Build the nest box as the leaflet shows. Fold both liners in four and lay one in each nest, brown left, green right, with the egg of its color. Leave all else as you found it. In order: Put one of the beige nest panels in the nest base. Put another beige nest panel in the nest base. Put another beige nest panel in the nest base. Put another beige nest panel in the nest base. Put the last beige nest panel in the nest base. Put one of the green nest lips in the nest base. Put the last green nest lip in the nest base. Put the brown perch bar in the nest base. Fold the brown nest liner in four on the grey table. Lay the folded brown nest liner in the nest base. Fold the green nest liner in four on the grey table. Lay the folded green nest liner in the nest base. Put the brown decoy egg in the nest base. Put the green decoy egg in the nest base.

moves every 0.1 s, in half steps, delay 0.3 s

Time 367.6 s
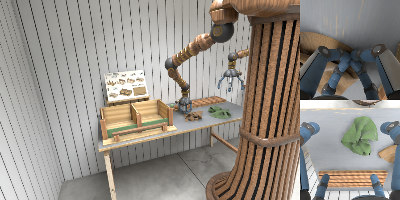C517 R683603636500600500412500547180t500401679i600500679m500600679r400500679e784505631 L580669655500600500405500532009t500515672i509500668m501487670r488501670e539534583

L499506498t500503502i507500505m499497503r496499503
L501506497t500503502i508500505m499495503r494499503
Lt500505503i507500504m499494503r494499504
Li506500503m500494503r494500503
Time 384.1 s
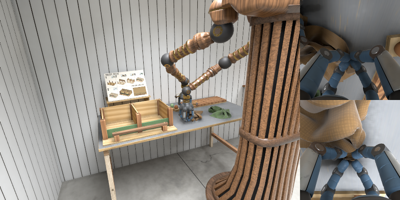C517 R573669611500600500452500412025t500477674i521500674m500522674r480500674e662542620 L579655655500600500405500532007t500513673i509497672m500487672r489502672e533525582

Rt500494504i503500502m500503502r496500502
Rt500494504i503500502
R504506500t500493504m500502501r498500501
R504506500t500492504i503500501m500503501r497500501
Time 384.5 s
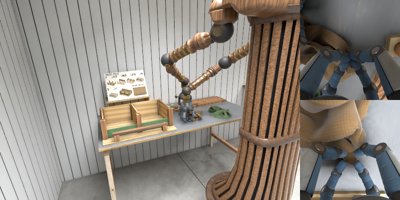C517 R573669611500600500452500412030t500477674i526500677m500527677r474500676e661542620 L579655655500600500405500532007t500513673i509497672m500487672r489502672e533525582

Rt500490504i505500501m500505501r495500501
R504504500t500489504i507500501m500506501r494500501
Rt500489504m500506501
Rt500488504i505500501m500505501r497500501
Rt500490505i502500501m500502501r500500501
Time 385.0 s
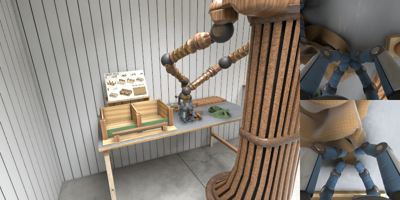C517 R573668611500600500452500412035t500475675i530500678m500530678r469500678e661542620 L579655655500600500405500532007t500513673i509497672m500487672r489502672e533525582

Rt500490505
Rt500495504i498500501m500498501r502500500
R504506500t500499501i494500498m500494498r506500498
R504506500t500506498i483500493m500483493r517500493
R504504498t500496502i499500500m500499500r500500501
Rt500496503i503500502m500503502r496500502
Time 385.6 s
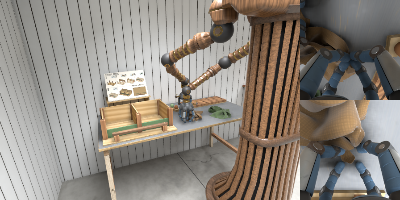C517 R573668611500600501452500412044t500471677i534500679m500534679r467500679e661542620 L579655655500600500405500532007t500513673i509497672m500487672r489502672e533525582

R503504497t500501500i497500499m500497499r503500499
Rt500508496i483500492m500483492r517500491
Rt500496503i502500501m500502501r497500501
Rt500495504i507500504m500507504r492500504
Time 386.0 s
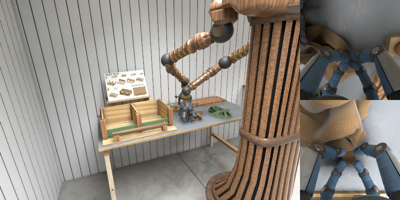C517 R573668611500600500452500412035t500473676i528500678m500528678r472500678e661542620 L579655655500600500405500532007t500513673i509497672m500487672r489502672e533525582

Rt500498502i500500501m500500501r501500501
Rt500507497i482500491m500482491r519500491
R504506500t500514492i472500483m500472483r529500483
R504504498t500511494i481500489m500481489r519500489
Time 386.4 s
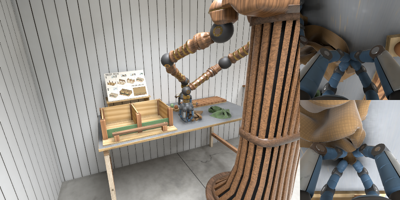C517 R573668611500600500452500412028t500477675i525500677m500525677r475500677e661542620 L579655655500600500405500532007t500513673i509497672m500487672r489502672e533525582

Rt500503499i495500498m499492497r508502496
Rt500498502i500500502m498499500r502503500
Rt500496503i504500503m499502502r498503502
Rt500495504i505500504m499504503r496503503
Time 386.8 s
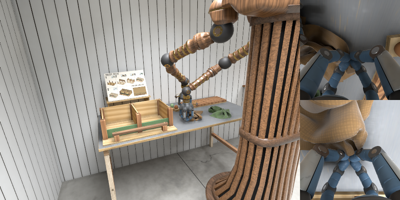C517 R573669611500600500452500412007t500485671i510500669m502512670r489497671e662542620 L579655655500600500405501532007t500513673i509497672m500487672r489502672e533525582

Rt500494504i507500505m499505504r494502504
hold
hold
R504504498t500494504i503500501m500502501r498500501
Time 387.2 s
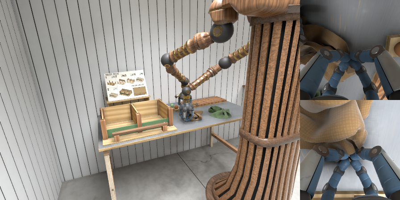C517 R573669611500600500452500412012t500483674i515500674m501515674r486500674e662542620 L579655655500600500405500532007t500513673i509497672m500487672r489502672e533525582

Ri503500501m500502501r498500501
Ri501500501r499500501
Rt500498502i494500498m500495498r505500498
R504504500t500502500i488500494m500488494r512500494
Rt500503499i488500493m500488493r512500493
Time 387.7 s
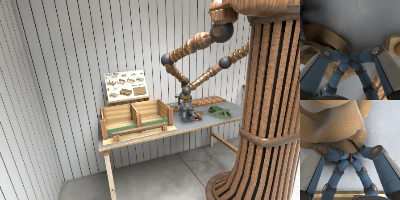C517 R573669611500600500452500412017t500483674i520500677m500519677r481500677e662542620 L579655655500600500405500532007t500513673i509497672m500487672r489502672e533525582

Rt500503499i491500495m500490495r510500495
Rt500509496i484500491m499483490r517500490
Rt500512493i480500487m499479486r521500486
Rt500519487i471499477m499469476r530501476
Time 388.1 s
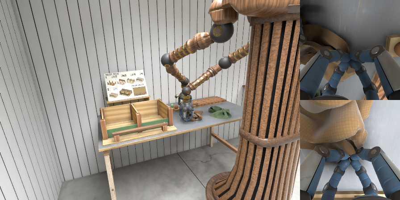C517 R574669611500600500452500412009t500485674i513500673m501514674r487500674e662542620 L579655655500600500405500532007t500513673i509497672m500487672r489502672e533525582

Rt500519487i470499476m499468475r531501475
hold
R504504498i470499477
hold
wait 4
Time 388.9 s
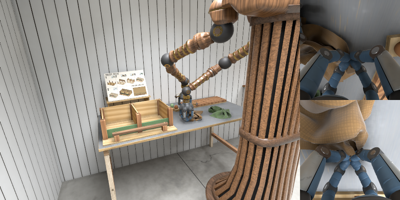C517 R573669611500600500452500412005t500487673i511501673m501512674r489499674e661542620 L579655655500600500405500532007t500513673i509497672m500487672r489502672e533525582

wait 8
R503502497
hold
hold
R504498498
hold
R505496496
R505490496500500500500m499469475
R505482496
R505476496
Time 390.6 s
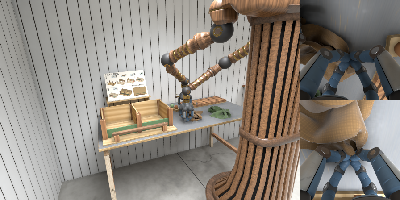C517 R573669611500600500452500412004t500487673i511501673m501512674r489498673e662542620 L579655655500600500405500532007t500513673i509497672m500487672r489502672e533525582

R505472496
R505468496
R507464495
R508458494e505478517
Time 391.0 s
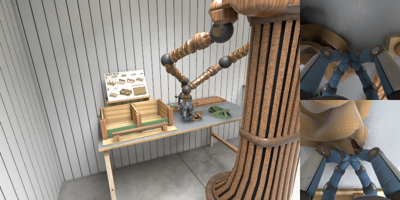C517 R574666610500600500453500412004t500487673i511501673m501511674r490498673e663541622 L579655655500600500405500532007t500513673i509497672m500487672r489502672e533525582

R508456494e506474519
R508456494
R508462494
R507468497
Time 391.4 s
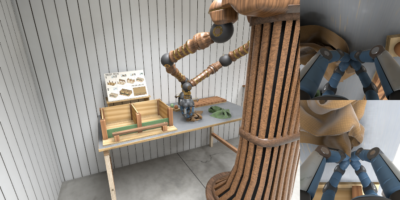C517 R575658610499600500453500412004t500487673i511501673m501511674r490498673e665537626 L579655655500600500405501532007t500513673i509497672m500487672r489502672e533525582

R505480496
R503488497
hold
hold
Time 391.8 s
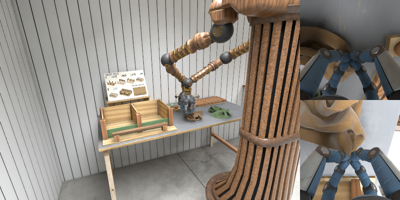C517 R576650609499600500452500412004t500487673i511501673m501511674r490498673e667532630 L579655655500600500405500532007t500513673i509497672m500487672r489502672e533525582

hold
hold
R504496500500498500500 L502496499
R506490500 L502490499500498500500
R511478500500494500500 L499480498500494500500
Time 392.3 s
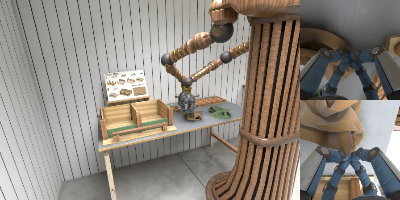C517 R576649609500600500452500412004t500487673i511501673m501511674r490498673e668532631 L579655655500600500405500532007t500513673i509497672m500487672r489502672e533525582

R517466499500488500500 L495468498500492500500
R524454501500484500500e516468523 L493454499500488500500
R528444499500482500500t500519487e518460527 L491446499501484502500
R531442502500478500500 L488442498501482502500
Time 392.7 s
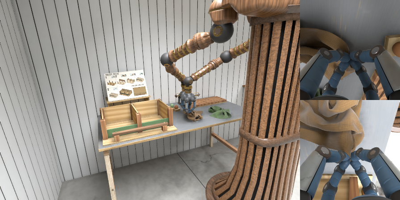C517 R577645609500600500456500410004t500487673i511501673m501511674r490498673e669530632 L579653655500600500404501529007t500513673i509497672m500487672r489502672e532524582

R534444503499476498500 L488442498500482500500m500529478
R535446507499474498500i470499476 L486440497500478500500e479466491
R536446509499472498500 L484442494500474500500e478464490
R541448511499470498500r530502476 L483442492500474500500
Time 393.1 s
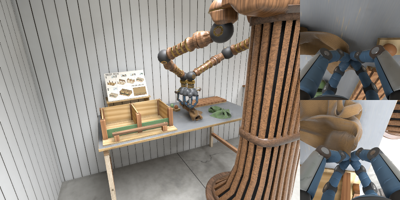C517 R584632609500600500472500404004t500487673i511501673m501511674r490498673e676520640 L576639655500600501401500516007t500513673i509497672m500487672r489502672e525516579

R541450511500468500500 L483442490497472499500
R540450513500468500500e535460522 L482444488497472499500
R539452516499468498500e530456520 L483446485500472500500
R539454520499468498500e531458517 L486448482500470500500
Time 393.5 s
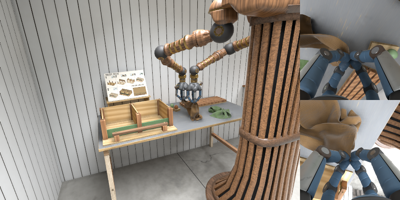C517 R591622612500600500492500400004t500487673i511501673m502511674r490498673e681514644 L572628654500600501400500498007t500513673i509497672m500487672r488503672e521510577

R535456522499468498500e535464516 L487450479498470501500
R536458524499468498500e534466514 L488450477498470501500
R537460526500468500500e536464513 L491452473500470500500m500529478
R535458526500468500500 L491450473500470500500
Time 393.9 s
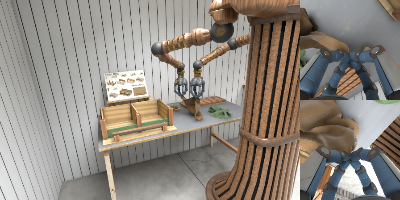C517 R599612616500600500517501401004t500488673i511501673m502511673r490498673e690504649 L568617650500600501403500476007t500513673i509497672m500487672r488503672e515504572

R533458527499466498500 L491452473498468501500e483472479
R530460529499466498500 L495452474497468499500
R527462532500468500500 L498454470497470499500
R523462534500468500500 L504456468500470500500
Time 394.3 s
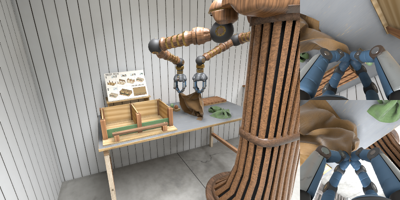C517 R607603622500600500541501409003t500488673i511501673m502511673r490498673e698495652 L565606645500600501411500454007t500513673i509497672m500487672r488503672e510498566

R517462536500466500500e523470503 L508458466500470500500e495494489
R517464534500466500500e519470505 L509458464498470501500e488478481
R515466535500468500500e519476503 L509458464500470500500e488474481
R517466534499468498500e520480502 L509460466500470500500e489478483
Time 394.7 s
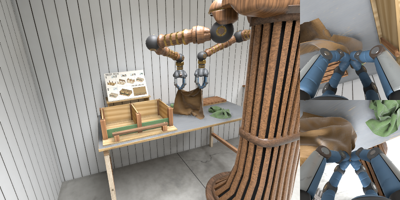C517 R612595629500600500563500422003t500488673i511501673m502511673r490498673e706489653 L565597639500600501425500434007t500513673i509497672m500487672r488503672e506492560

R515464535500468500500e520478500 L510460467499470498500
R514470529500472500500 L510466472497476499500
R512476523500478500500 L508474477498482501500
R508484514500486500500 L505484487500488500500
